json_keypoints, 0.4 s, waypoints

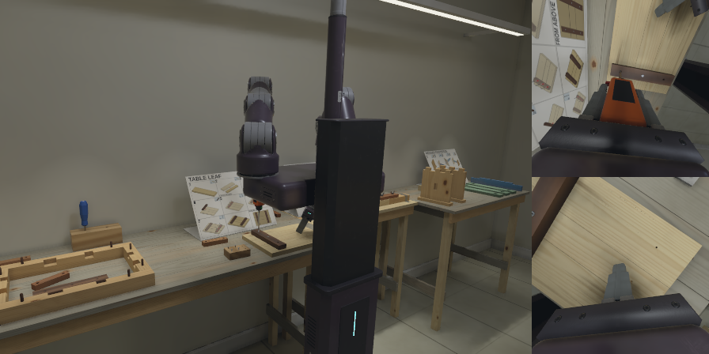R 343 -220 855, 30 29 -91, 71 -71 0, 0. L 415 -45 1020, 1 -1 -100, -100 -1 -1, 46. Base. Camera -877 774 1414, 82 -54 -20, -55 -84 2
{"right": {"points": [307.4, -255.0, 964.6, 335.8, -213.0, 855.4, 350.0, -227.1, 855.5]}, "left": {"points": [414.1, -43.4, 1139.8, 382.1, -45.5, 1019.5, 448.2, -44.8, 1020.1]}, "base": [0.0, 0.0, 0.000]}

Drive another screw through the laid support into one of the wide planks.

{"right": {"points": [308.5, -254.2, 956.3, 335.9, -211.8, 846.9, 350.3, -226.2, 846.8]}, "left": {"points": [415.1, -42.6, 1138.8, 386.7, -44.6, 1018.9, 443.0, -44.3, 1018.8]}, "base": [-0.1, -0.2, 0.000]}
